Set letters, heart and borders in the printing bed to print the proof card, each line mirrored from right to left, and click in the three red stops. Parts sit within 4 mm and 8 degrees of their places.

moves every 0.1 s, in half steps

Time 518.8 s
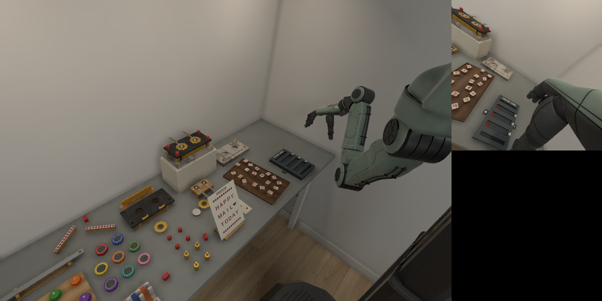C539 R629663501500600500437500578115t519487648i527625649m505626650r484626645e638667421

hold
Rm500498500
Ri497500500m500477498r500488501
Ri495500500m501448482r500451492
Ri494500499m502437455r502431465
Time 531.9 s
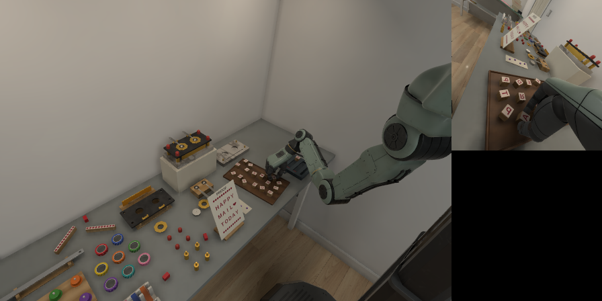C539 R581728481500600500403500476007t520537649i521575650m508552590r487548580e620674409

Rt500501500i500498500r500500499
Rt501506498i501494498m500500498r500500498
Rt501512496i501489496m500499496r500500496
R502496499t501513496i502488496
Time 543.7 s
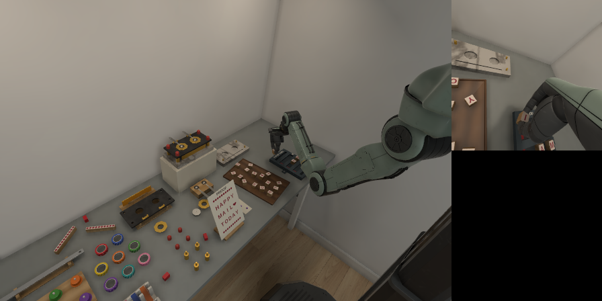C539 R585707515507599484480517596008t519537648i521574650m508553576r487551568e611670416

R573506495499450506500
R575508491501450504500
R575508491502450506500
R572514491503452508500
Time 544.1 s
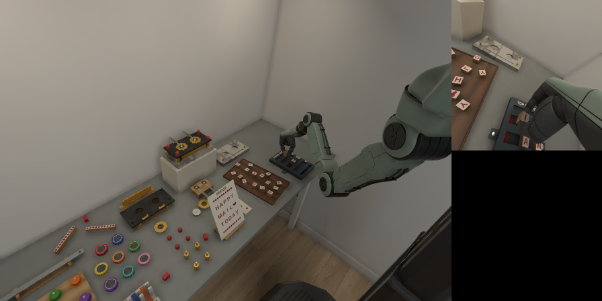C539 R602708513508599489444514582008t519537648i521574650m508553576r487551568e621671415

R569524491505454506500
R551536493504466505500
R525548496501484502500
R506540498
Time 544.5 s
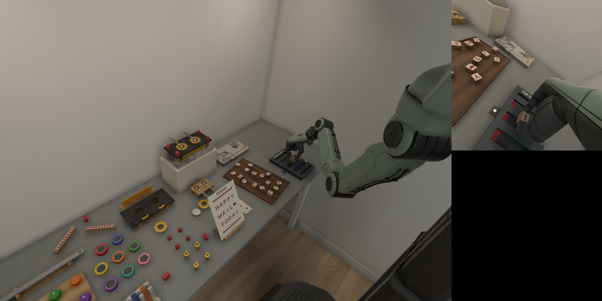C539 R611716512507600493429510569008t519537648i521574650m508553576r487551568e627671415

R499518498
hold
hold
hold
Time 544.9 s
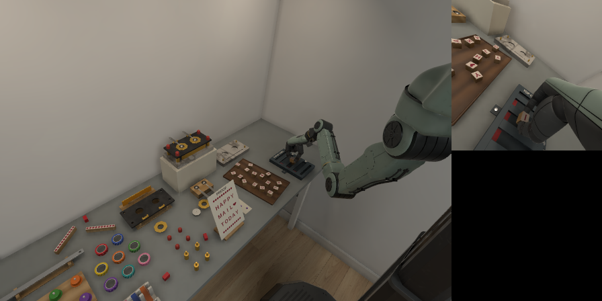C539 R611718512507599493429510569008t519537648i521574650m508553576r487551568e627672414

hold
R500516500502504499500
R502530499502508499500
R500526497
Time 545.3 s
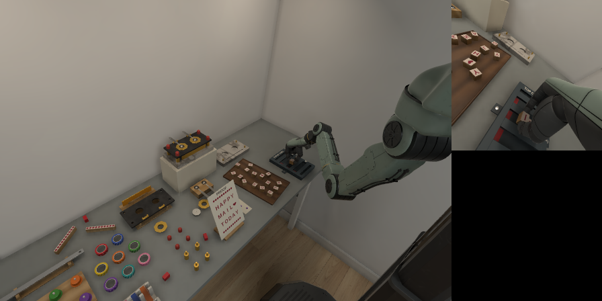C539 R611722512507599493431510572008t519537648i521574650m508553576r487551568e627672413

R500512500502502499500
R497506502
R495502504
R498502501504500505500
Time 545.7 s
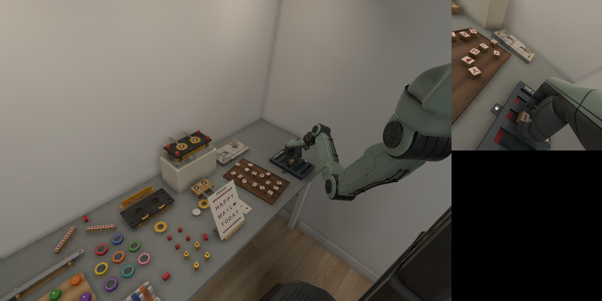C539 R610723512507600494431510572008t519537648i521574650m508553576r487551568e627672412

R503504498510500510500
R509506498510500510500
R513508500507500509500
R516504510
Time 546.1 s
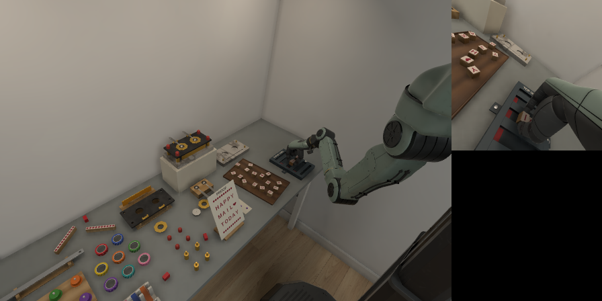C539 R612725513500600500431500572008t519537648i521574650m508553576r487551568e628674409

R517502515501500502500
R519500518
R517498515
R510498510
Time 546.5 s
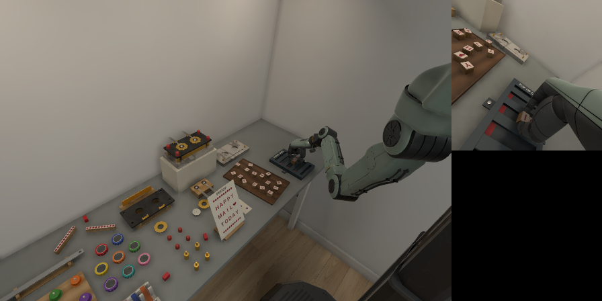C539 R615725516500600500431500572008t520537648i521574650m508553576r487551568e630672412

R507500505
hold
R501500502
hold
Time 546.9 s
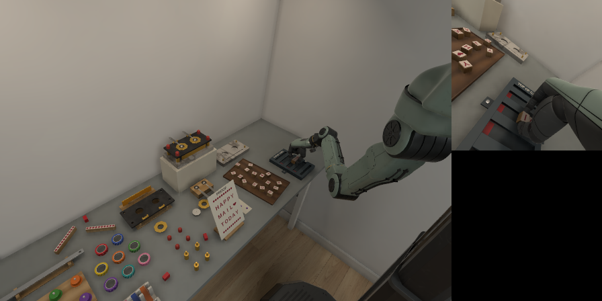C539 R616725517500600500431500572008t519537648i521574650m508553576r487551568e630672413

hold
hold
Rt502506498i501494498
R502502499t500501500i500499500
Rt500499500i500501500
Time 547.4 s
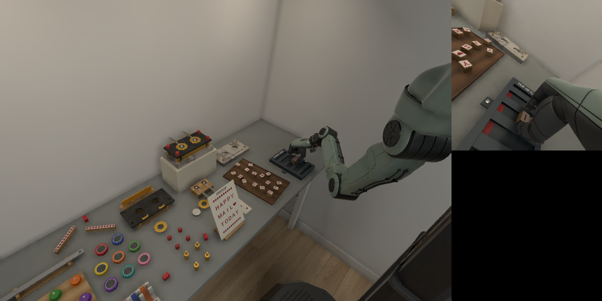C539 R616725517500600500431500572009t520536648i521575650m508553576r487551568e630672413

hold
R500500500t500499500i500500499
Rt500499500i500501500
Rt500498500i500502500
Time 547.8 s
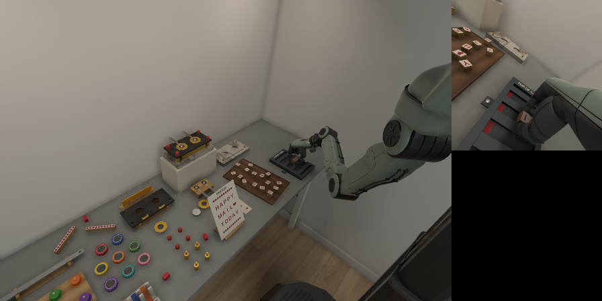C539 R616725517500600500431500572011t520534648i521577650m508553576r487551568e630672413

hold
Ri499502500m500499503r500499502
Ri499502500m500499507r500499506
R500496500m500499508r500498509
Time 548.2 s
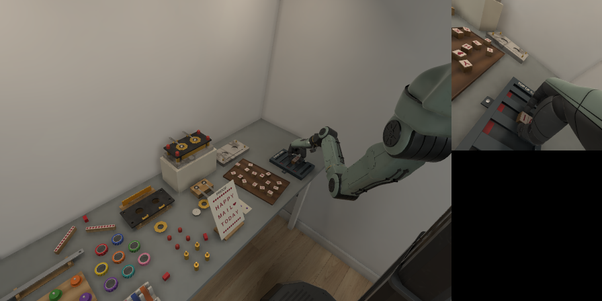C539 R616725517500600500431500572014t519533648i521580650m508552580r487550570e630672413

R500474500m500500504
R497448500m500500503r500499505
R485422497499510498500t500499501m500500503r500500503
R468412492498520497500
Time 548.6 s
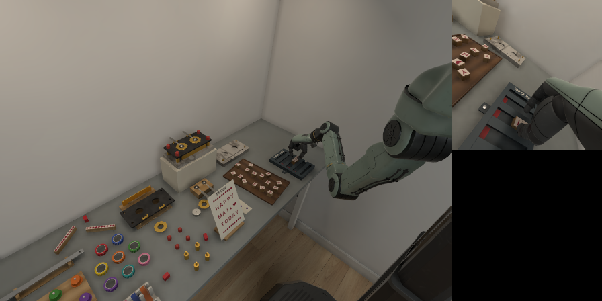C539 R616717517500600500432500573014t519533648i520580650m508552585r487548578e630672413

R447434488495530497500m500500503r500500501
R433464487492540496500r500500501
R426488485489544496500m500501502
R425500483491544495500
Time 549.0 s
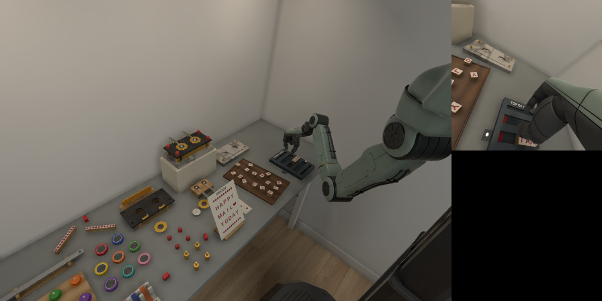C539 R602705514503600494457506590015t519532649i520580650m508552589r487548580e623673411

R427504482493546495500
R428504480496546495500
R427504479498546497500
R426504477499546496500
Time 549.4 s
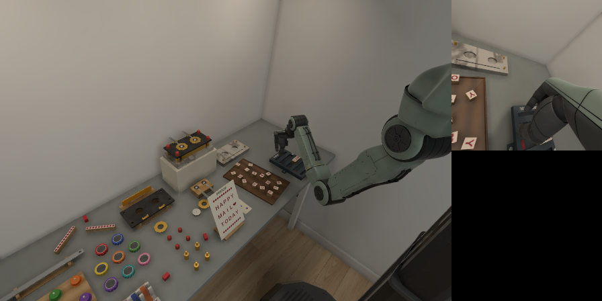C539 R588705510503599490486511598015t519532649i520580650m508552589r487548580e614674408

R426506475499548496500
R428506473502548496500
R428506473503546498500
R428506470506546498500
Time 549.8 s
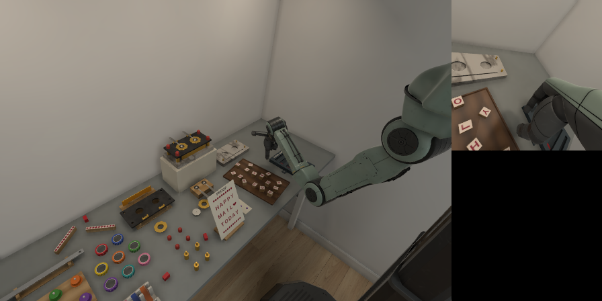C539 R570707503502599490527509596015t519532649i520580650m508552589r487548580e604673407

R428508468507548499500
R428510468509548498500
R431512468509544498500
R438514470508540501500
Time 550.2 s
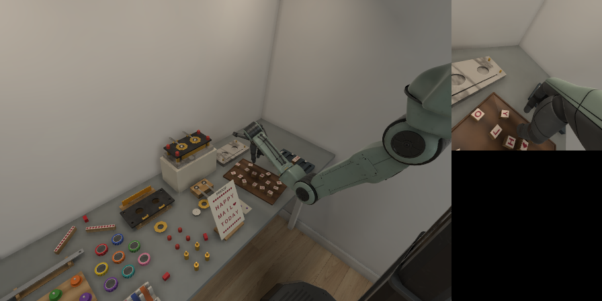C539 R554709497501600496559503581015t519532649i520580650m508552589r487548580e593669407

R453518476506532501500
R470516485506520501500
R487510493503510500500
hold
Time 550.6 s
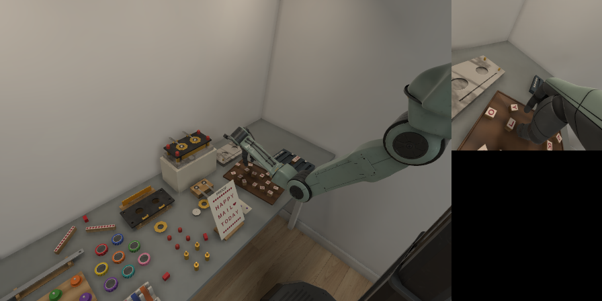C539 R547712493501600500572499570015t519532649i520580650m508552589r487548580e587667407

R500500500
hold
hold
R495528504
R492556509
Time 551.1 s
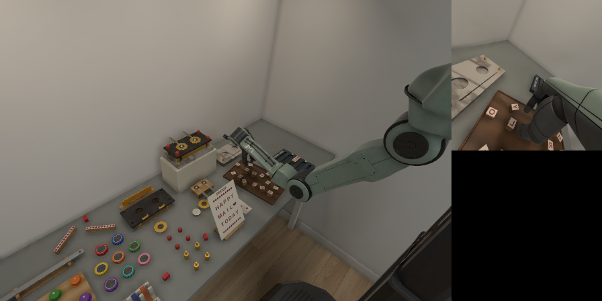C539 R546715493500600500572500570015t519532649i520580650m508552589r487548580e587667408

R493560508
R495548504
R498534501
R500520500
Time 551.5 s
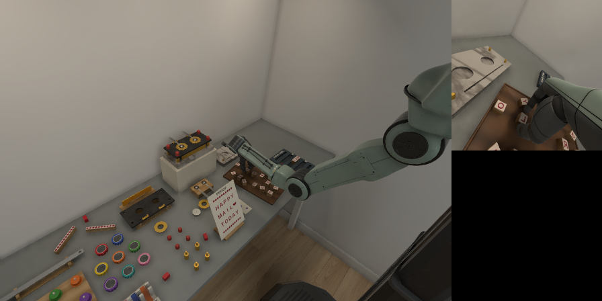C539 R545725494501600500572500570015t519532649i520580650m508552589r487548580e586666408

hold
R500502500
hold
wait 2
R500500500t500505500i500496500
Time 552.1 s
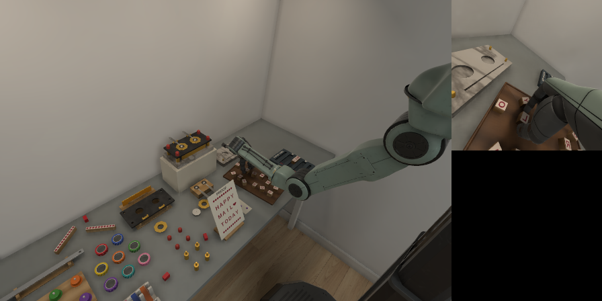C539 R545727495500600500572500570015t519532649i520580650m508552589r487548580e586666408

R500502500500498503500t500506500i500495500
Rt500506500i500495500
R500500500500500500500t500502499i500499499
Rt501506498i501494498m500500499r500500499
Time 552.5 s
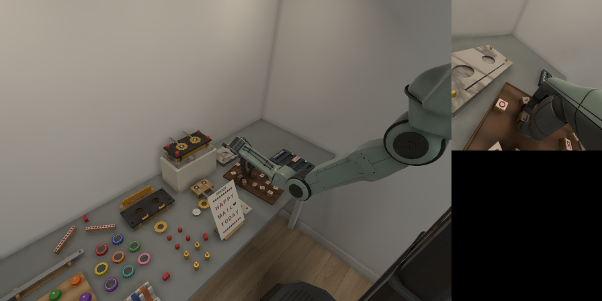C539 R545727495499600500571501570009t519536649i521577650m508552589r487548580e586666408

Rt501511497i502489497m500500496r500500496
Rt501514496i502486496
R500496500m500500496r500500496
R500472500m500500496r500500497
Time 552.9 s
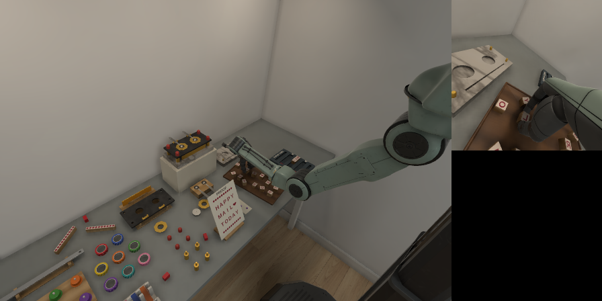C539 R545727495499600500571500570007t519538648i521575650m508553585r487548575e586666408

R503444500m500500496r500500497
R512416506498492501500m500500496r500501497
R524404511496482501500
R545426518492470499500m500500496r500501497
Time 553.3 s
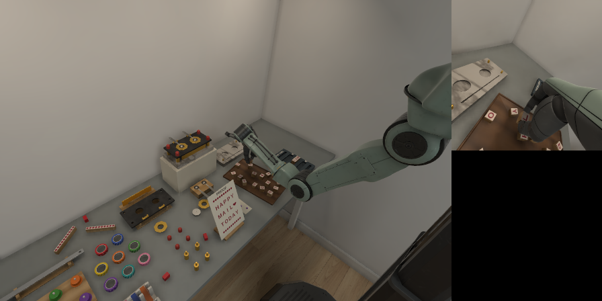C539 R549708496499600498564502577007t519538648i521576650m508553580r487549571e588667408

R561460525487458500500
R569484529484452500500m500501497r500501497
R572498530487450500500
R572504527490450500500
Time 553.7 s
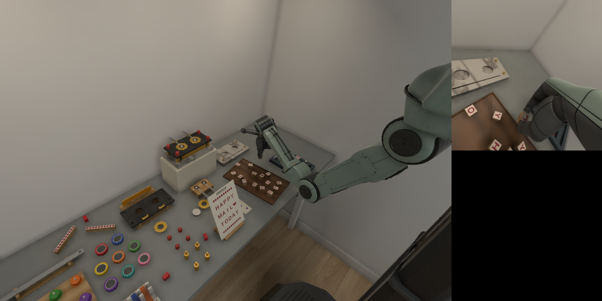C539 R564705502502599488533511594008t519538648i521576650m508554576r487550568e598670409

R574504525491450502500r500501499
R573504524492448503500
R573506521492448503500
R573506521495450504500
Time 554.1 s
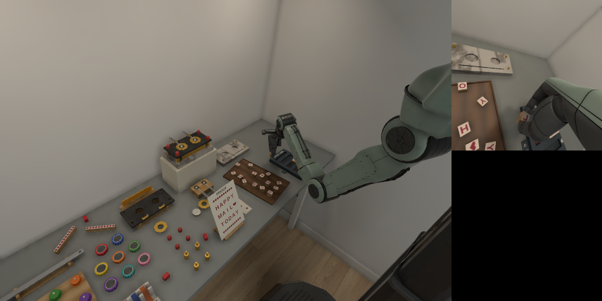C539 R580706507505598483494517598008t519538648i521576650m508554576r487551567e609672410

R575506520498450504500
R575506517501450504500
R574506515501450504500
R572508514502450506500
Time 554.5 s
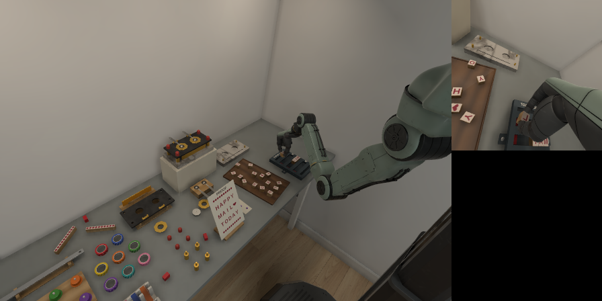C539 R597707511508599486457516589008t519538648i521576650m508554576r487551567e618672412

R574510513502452506500
R570518511505454506500
R563528509507458505500
R539542504504474502500
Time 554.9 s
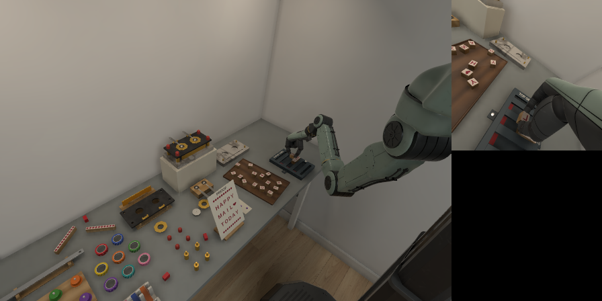C539 R611713513507599492430511571008t519538648i521576650m508554576r487551567e627671416

R514546502
R502532499500498500500
hold
hold
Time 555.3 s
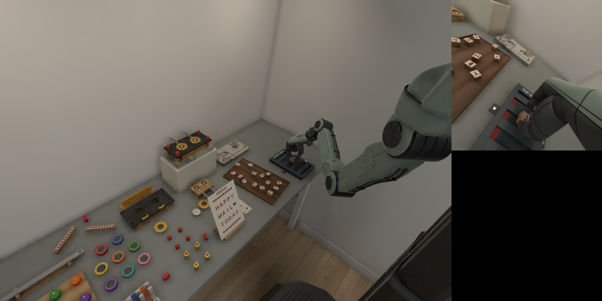C539 R612718513507599492428511569008t519538648i521576650m508554576r487551567e628671416

hold
hold
hold
R500516500502504499500
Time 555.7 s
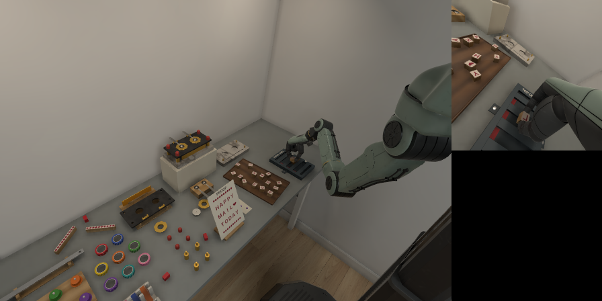C539 R612718513507599492429511569008t519538648i521576650m508554576r487551567e628671415

R502532499503506498500
R500528497
R500514500
R497504502
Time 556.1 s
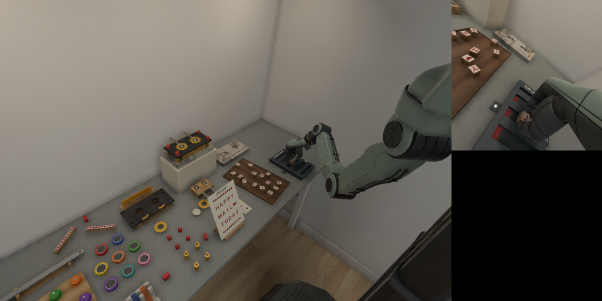C539 R612723513508599493431511571008t519538648i521576650m508554576r487551567e627672414

R497502502
R500502500504500505500
R503504498509500508500
R506506498510500510500t503514496
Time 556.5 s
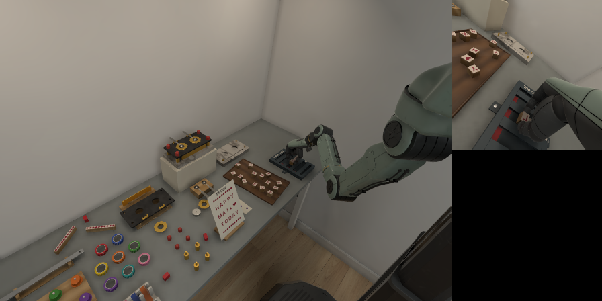C539 R612724513505600496430506571008t519538648i521575650m508554576r487551567e628673412

R507506499509500508500
R504504499
R503500500501502502500
hold
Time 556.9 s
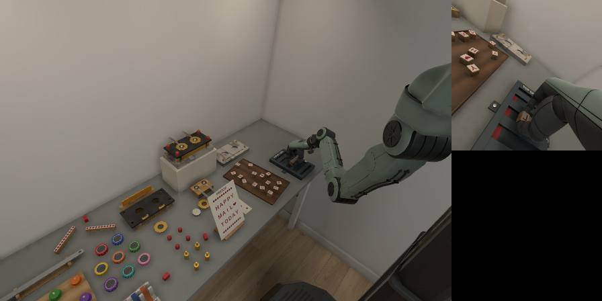C539 R613725513501600500431501572008t520538648i521575650m508554576r487551567e629674410

R500500500500500500500
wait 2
R500502500t501507498i501494498
Rt500501500i500499500
Rt500499500i500501500
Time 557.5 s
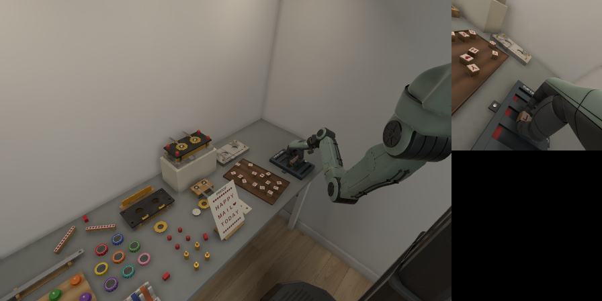C539 R613725513501600500430501572009t520537649i521576650m508554576r487551567e629674410

hold
Rt500499500i500501500
hold
R500500500t500498500i499502500
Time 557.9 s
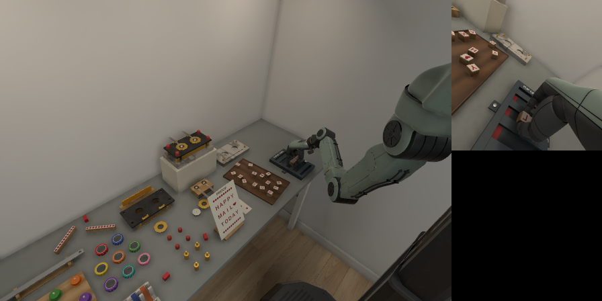C539 R613725513501600500431501572011t520535649i521578650m508554576r487551567e629674410

hold
Rt500498500i500501500m500500502r500499502
Rm500499507r500498506
R500496500t500499500r500499506
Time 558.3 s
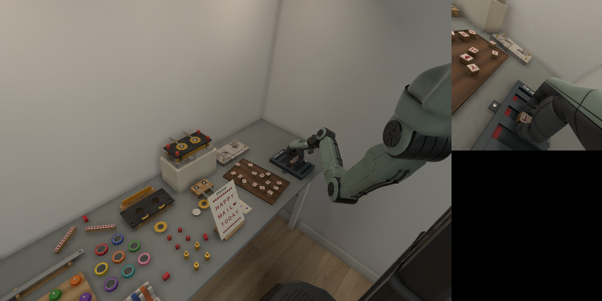C539 R613725513501600500431501572014t520533649i520579650m509553579r487550570e629674410

R500476500i500501500m499500505r500499507
R499450498500502500500m499501504r500499506
R487428493500510500500m500501504r500499505
R472420487497522500500m500500503
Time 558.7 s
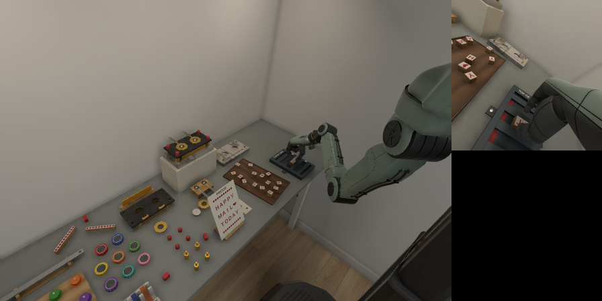C539 R612715513501600500433501574015t520533649i521581650m508553586r487549578e628674409

R458442480493534498500m500500503
R449472474492542496500
R445492472492546496500m500500502
R445500472493546495500
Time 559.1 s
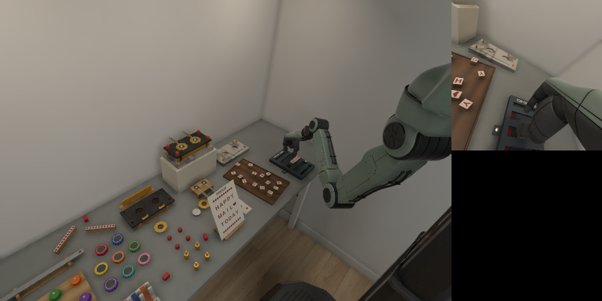C539 R601707507502600495458506591015t520533649i521581650m508553588r487548579e623676404

R445506470495546497500
R445506467496546498500
R445506467498546497500
R445508467500546497500
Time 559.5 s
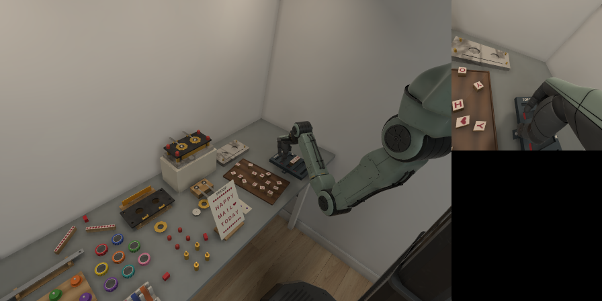C539 R589708500502600491493509599015t520533649i521581650m508553589r487548579e616678398

R446508464503546498500
R447508463503546498500
R447508463504546499500
R446508461504546499500
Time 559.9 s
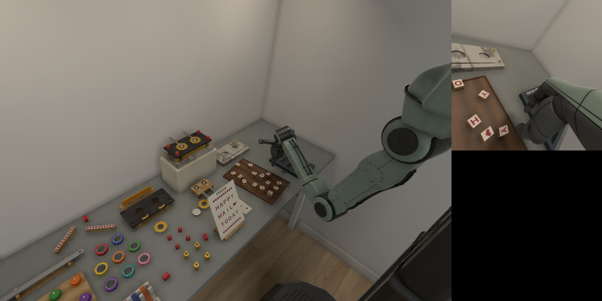C539 R578710492501600493528506596015t520533649i521581650m508553589r487548579e611678394

R449510461507546499500
R453510463507542499500
R464508470506532501500
R475506479506522501500
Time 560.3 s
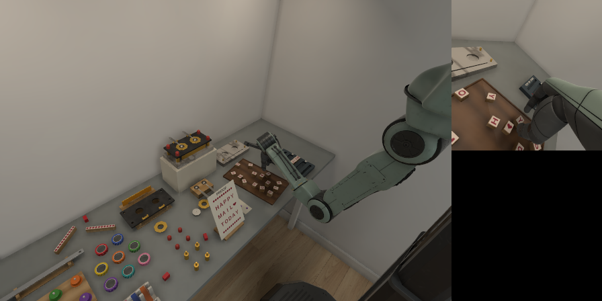C539 R567712485500600499556501583015t520533649i521581650m508553589r487548579e605678393

R488506489
R498502497500502500500
R500500500
hold
hold
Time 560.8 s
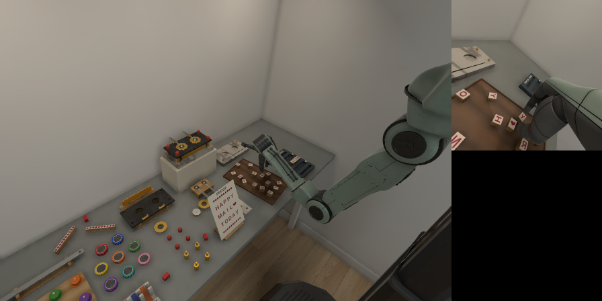C539 R566712483500600501560500580015t520533649i521581650m508553589r487548579e605678392

R495530504
R492558506498500501500
R494562505
R495550504
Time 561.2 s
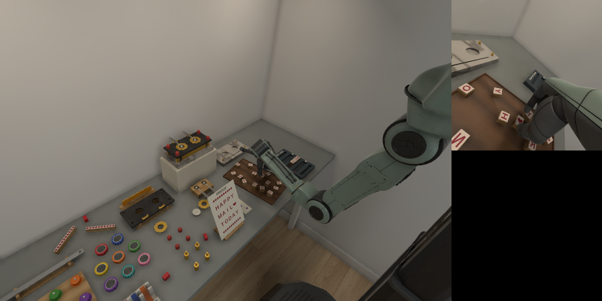C539 R565722484500600500559501580015t520533649i521581650m508553589r487548579e605678392

R498534501
R500520500
hold
R500502500
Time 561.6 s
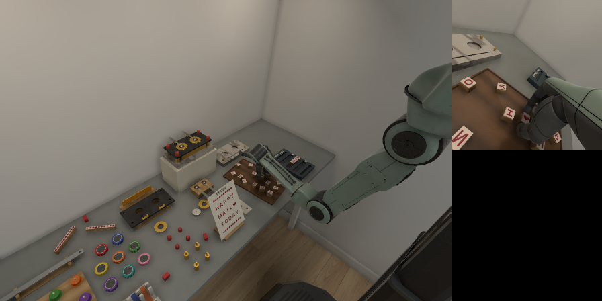C539 R564727484500600500560501580015t520533649i521581650m508553589r487548579e605678392

hold
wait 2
R500500500t500503500i500497500
Rt500505500i500496500
Ri500495500
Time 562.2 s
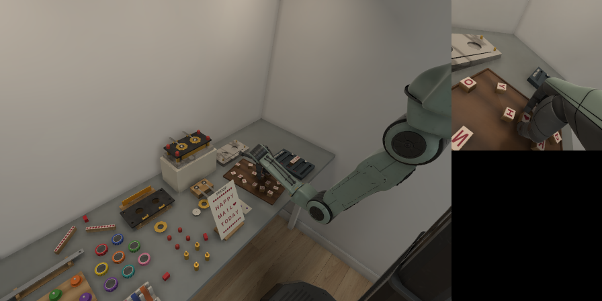C539 R564727484499600500559500580011t520535649i521578650m508553589r487548579e605678392

Rt499504500i500495500
Rt500502499i500497499
Rt500507498i501493498m500499498r500500498
R500502500t501513496i502488496m500500496r500500496
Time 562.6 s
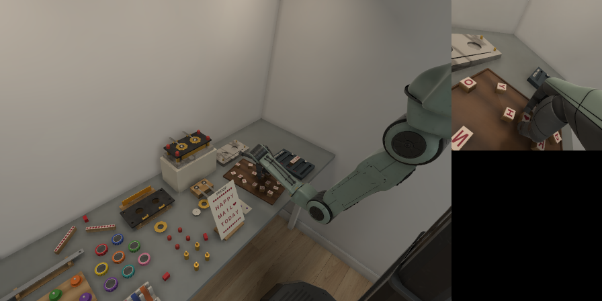C539 R564727484499600500559500580008t519537648i521576650m508553588r487549578e605678392

R500498500t502514496i502488496
R500474500i502487496m500500496r500500497
R501446502499498498500m500500496r500500497
R511422507499490498500m500500496r500500497
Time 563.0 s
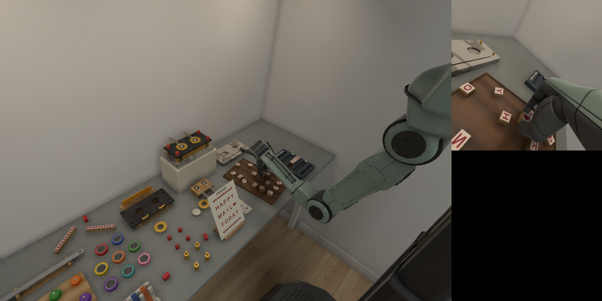C539 R565719485500600499558500581007t520538648i521575650m508553582r487549574e604678392

R522410515496480501500m500500496r500501497
R536432525493468501500m500500496r500501497
R545464534489456499500
R550486537487452500500m500501497r500501497
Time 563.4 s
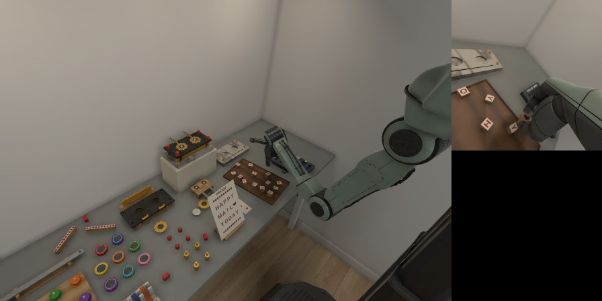C539 R573707490501600493534506594007t520538648i521575650m508553578r487550570e607678395

R551494539488450502500
R553500534491450502500
R552502533494450502500m500500499r500501499
R552502530496450501500
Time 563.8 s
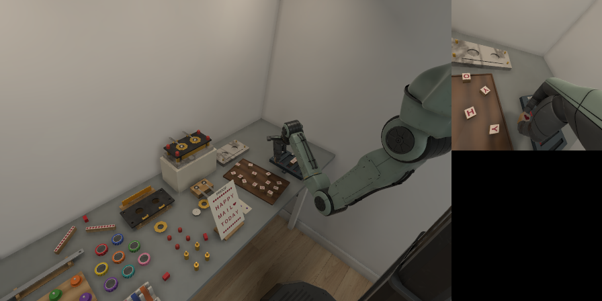C539 R584707498504599487496513599008t520538648i521575650m508554576r487551568e613677399

R554504529497448502500
R554506529498448504500
R555506528500450503500
R555506528501450502500
